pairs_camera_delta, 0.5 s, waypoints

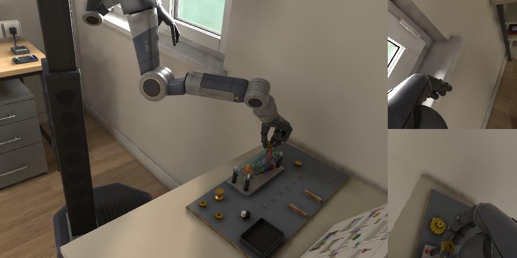R 252 49 1067, -9 85 52, 88 -18 44, 15, tips 16 31 124, 24 61 125, 6 61 125, -10 41 58, -22 41 53. L -140 -389 1405, -25 83 50, -97 -17 -19, 96, tips 15 12 123, 21 -106 124, 4 -106 125, -13 -107 122, -28 -104 102. Base. Camera 671, 8 -85 -53

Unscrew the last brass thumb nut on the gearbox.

R: position x=+0 y=+1 z=-1 rotation rx=+1.4 ry=-9.4 rz=-6.2 grip=+4 thumb thumb_x=+1 thumb_y=-3 thumb_z=+0 index index_x=+0 index_y=+3 index_z=+0 middle middle_x=+0 middle_y=+3 middle_z=+0 ring ring_x=+0 ring_y=+0 ring_z=+1 little little_x=+0 little_y=+0 little_z=+0 | L: position x=+1 y=+0 z=+0 rotation rx=+0.0 ry=+0.0 rz=+0.0 | base forward=+0 left=+0 turn_left=+0.0
